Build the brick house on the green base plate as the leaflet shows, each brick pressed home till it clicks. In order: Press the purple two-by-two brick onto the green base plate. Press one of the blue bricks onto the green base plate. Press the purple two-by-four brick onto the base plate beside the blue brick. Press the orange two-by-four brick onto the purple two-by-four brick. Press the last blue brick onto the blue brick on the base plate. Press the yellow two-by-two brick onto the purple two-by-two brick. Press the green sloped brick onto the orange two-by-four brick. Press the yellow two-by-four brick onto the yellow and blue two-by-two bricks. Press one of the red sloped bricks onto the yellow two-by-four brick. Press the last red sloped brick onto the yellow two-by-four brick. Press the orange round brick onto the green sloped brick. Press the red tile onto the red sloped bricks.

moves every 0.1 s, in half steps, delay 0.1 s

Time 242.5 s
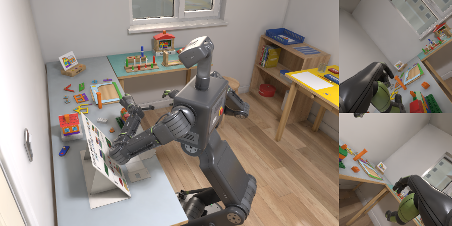C534 R499744657457571556437432538055t515512624i524581625m506581625r490540566l478539560e609724603 L435730614467575558533566433027t516483606i516424608m507456574r490460566l478461559e445717495

L501498497
hold
hold
hold
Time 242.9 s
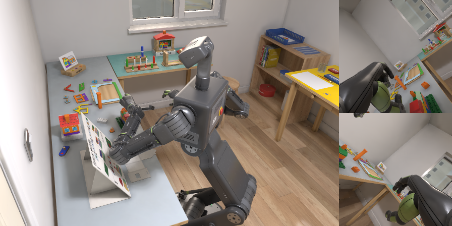C534 R499744657457571556437432538055t515512624i524581625m506581625r490540566l478539560e609724603 L435730614467575558533566433027t516483606i516424608m507456574r490460566l478461559e445717495

done
